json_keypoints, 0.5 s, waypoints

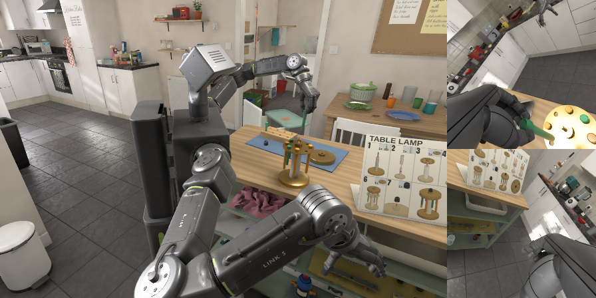R 313 -474 1024, 0 0 -100, 100 0 0, 81, tips 13 -10 103, 18 89 104, 3 90 105, -11 90 102, -24 88 86. L 499 144 1151, 0 2 -100, -32 95 1, 12, tips 13 -28 105, 20 -52 105, 6 -52 105, -9 -35 47, -18 -35 43. Base. Camera 10 -772 1476, 14 88 -45, 99 -16 -1
{"right": {"points": [313.6, -474.0, 1143.6, 263.0, -473.9, 1023.7, 363.6, -473.9, 1023.4], "thumb": [12.5, -10.4, 103.3], "index": [17.8, 89.0, 104.3], "middle": [3.3, 89.6, 105.3], "ring": [-10.6, 89.9, 102.2], "little": [-23.7, 87.8, 85.8]}, "left": {"points": [499.3, 141.7, 1270.7, 494.2, 158.6, 1150.9, 504.5, 128.6, 1150.5], "thumb": [12.9, -27.8, 104.8], "index": [19.8, -52.5, 105.3], "middle": [5.6, -51.7, 105.4], "ring": [-8.7, -35.3, 47.4], "little": [-18.1, -34.8, 42.6]}, "base": [0.0, 0.0, 0.000]}

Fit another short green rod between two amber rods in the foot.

{"right": {"points": [313.7, -474.3, 1143.5, 263.2, -474.2, 1023.5, 363.8, -474.2, 1023.4]}, "left": {"points": [492.9, 73.0, 1218.8, 491.0, 83.8, 1098.9, 495.1, 64.2, 1098.7], "thumb": [13.1, -36.8, 102.4], "index": [19.4, -48.6, 104.0], "middle": [5.4, -46.8, 103.6], "ring": [-8.9, -35.5, 47.3], "little": [-17.7, -34.9, 42.5]}}
